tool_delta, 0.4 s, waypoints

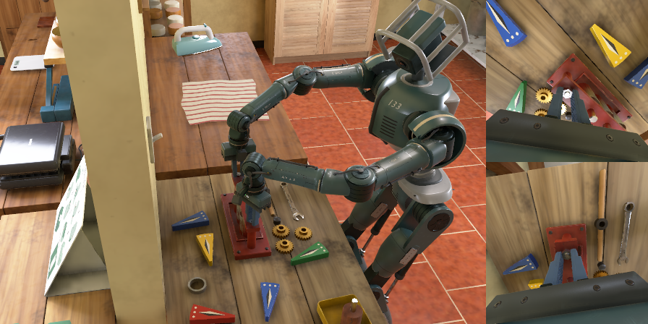R -6 1131 1517, 0 100 0, 96 0 29, 16. L 39 1133 1273, 0 100 -1, -66 0 75, 16. Base. Camera 1269, 0 58 81, 100 -1 0

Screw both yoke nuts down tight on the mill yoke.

R501499500500500587510 L502498500501500588515 B500500500
